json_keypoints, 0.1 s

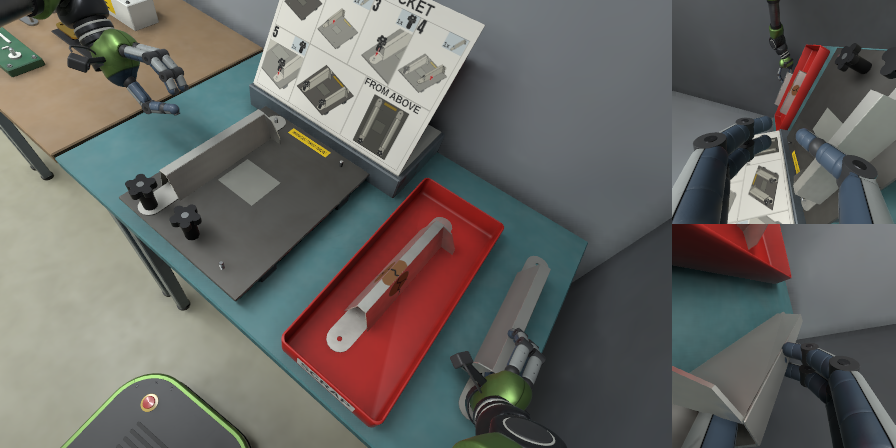R 577 -490 17, 97 -6 -25, 24 -20 95, 0, tips 0 -6 142, 12 7 144, -12 4 142. L 543 188 159, 7 -97 -21, -29 18 -94, 25, tips 0 22 145, 12 -21 147, -12 -21 146. Base. Camera 237 -289 568, 52 23 -82, 55 -83 12
{"right": {"points": [461.2, -483.4, 47.4, 574.7, -488.1, 7.4, 579.5, -492.0, 26.4], "thumb": [0.0, -5.9, 141.9], "index": [11.5, 6.8, 143.9], "middle": [-11.5, 3.6, 142.5]}, "left": {"points": [534.6, 305.2, 184.0, 535.9, 192.4, 137.2, 549.3, 184.0, 179.8], "thumb": [0.0, 21.8, 145.4], "index": [11.5, -21.0, 146.6], "middle": [-11.5, -20.6, 146.3]}, "base": [0.0, 0.0, 0.000]}

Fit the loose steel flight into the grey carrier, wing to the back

{"right": {"points": [461.4, -483.5, 48.3, 574.7, -488.3, 8.0, 579.6, -492.2, 27.0], "thumb": [0.0, 8.2, 134.5], "index": [11.5, -4.9, 138.7], "middle": [-11.5, -1.4, 140.2]}, "left": {"points": [531.8, 305.1, 181.0, 524.3, 192.6, 134.1, 536.1, 183.1, 176.8], "thumb": [0.0, 21.7, 146.1], "index": [11.5, -20.7, 147.1], "middle": [-11.5, -21.1, 146.7]}, "base": [-0.1, 0.1, 0.000]}
